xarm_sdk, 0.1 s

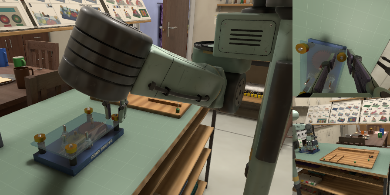R 517 34 79, 0 0 -100, -97 -26 0, 34. Base. Camera 127 559 384, 44 -82 -36, -88 -47 0
arm.set_servo_cartesian([517.2, 34.0, 79.3, 179.8, 0.2, -75.1])
arm.set_gripper_position(239)
base.move(0.0, 0.0, 0.0)

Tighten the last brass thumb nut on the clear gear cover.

arm.set_servo_cartesian([517.1, 33.8, 79.4, 179.8, 0.1, -74.2])
